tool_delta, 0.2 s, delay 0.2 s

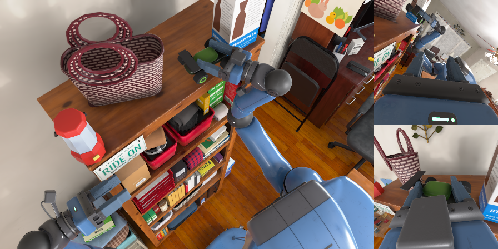R 49 681 617, -88 -2 47, 47 -3 88, 73. L -180 722 222, 78 0 62, 55 -46 -69, 57. Camera 2627, -1 87 48, 100 2 0

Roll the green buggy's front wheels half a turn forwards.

R528449440528506494490 L500500500
